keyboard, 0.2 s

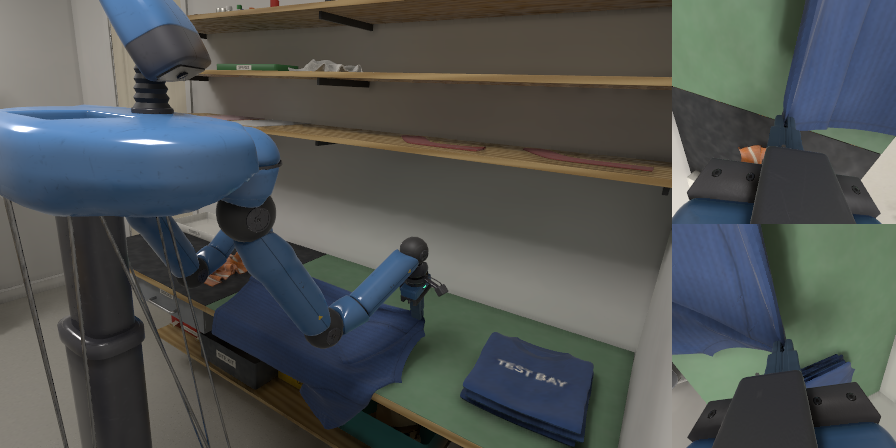R 265 617 1139, 18 96 23, 58 -29 76, 3. L -238 616 1522, 17 96 23, -58 29 -76, 3. Base. Camera 758, 1 30 96, 100 -4 0

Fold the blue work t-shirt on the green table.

R> x3 L> x3 B 30 0 0.0
